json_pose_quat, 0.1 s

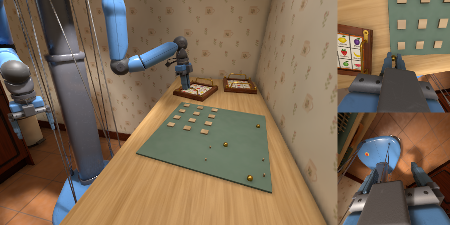R 159 -210 855, 0 0 -100, 0 -100 0, 94. L 251 487 905, 21 5 -98, 27 -96 0, 14. Base. Camera 945 -206 1233, -69 57 -44, 63 77 0
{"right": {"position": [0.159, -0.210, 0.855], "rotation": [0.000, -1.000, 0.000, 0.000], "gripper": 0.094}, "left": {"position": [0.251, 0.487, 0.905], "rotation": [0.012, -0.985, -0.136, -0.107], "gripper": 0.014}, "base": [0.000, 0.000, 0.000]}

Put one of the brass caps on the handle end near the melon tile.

{"left": {"position": [0.197, 0.515, 0.904], "rotation": [0.015, -0.985, -0.137, -0.102], "gripper": 0.000}}
